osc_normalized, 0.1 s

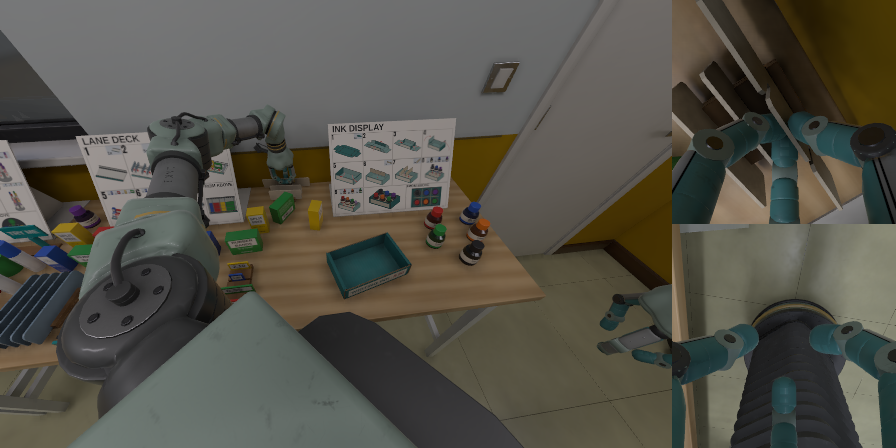R 483 -251 990, 0 0 -100, -90 -44 0, 40, tips 0 -28 147, 24 14 146, -24 14 147. L 505 644 897, 13 12 -98, 72 68 17, 0, tips 0 12 146, 6 -2 147, -5 -2 146. Base. Head 39 47. Camera 87 52 1408, 52 43 -73, 64 -77 0

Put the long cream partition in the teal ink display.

[0.000, 0.000, 0.000, 0.000, 0.000, 0.000, 0.44, 0.000, 0.000, 0.000, 0.000, 0.000, 0.000, 0.000, 0.000, 0.000, -0.003, -0.002, 0.040, 0.000, 0.000, 0.000, 0.98, 0.000, 0.000, 0.000, 0.000, 0.000, 0.000, 0.000, 0.000, 0.000, 0.000, 0.000, 0.000, 0.000, 0.000]
